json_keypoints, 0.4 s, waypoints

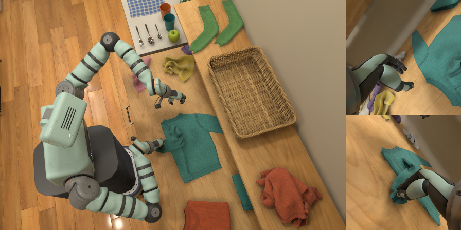R 425 -57 833, 0 0 -100, 97 23 0, 0, tips 12 32 105, 18 39 105, 4 40 105. L 577 108 963, 0 0 -100, -99 13 0, 35, tips 13 -15 104, 18 -63 105, 3 -63 105. Base. Camera 447 -425 2130, 7 37 -93, 96 -27 -4
{"right": {"points": [425.2, -56.5, 952.8, 415.5, -59.3, 832.8, 435.0, -54.7, 832.8], "thumb": [11.9, 32.4, 104.8], "index": [18.0, 39.2, 104.5], "middle": [3.5, 40.0, 105.2]}, "left": {"points": [577.0, 107.6, 1082.9, 549.9, 111.0, 962.9, 604.2, 104.1, 962.9], "thumb": [12.5, -15.4, 104.5], "index": [17.8, -62.9, 105.3], "middle": [3.5, -62.7, 105.0]}, "base": [0.0, 0.0, 0.000]}

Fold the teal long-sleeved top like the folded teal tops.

{"right": {"points": [444.3, -67.2, 988.4, 434.9, -71.3, 868.5, 453.5, -64.1, 868.4], "thumb": [19.2, 73.1, 77.7], "index": [13.6, 13.7, 87.1], "middle": [4.7, 25.1, 95.6]}, "left": {"points": [576.7, 107.9, 1083.0, 549.4, 111.3, 963.0, 604.0, 104.3, 963.0], "thumb": [12.6, -15.5, 104.5], "index": [18.0, -63.1, 105.4], "middle": [3.5, -62.5, 104.9]}, "base": [-0.1, -0.1, 0.000]}
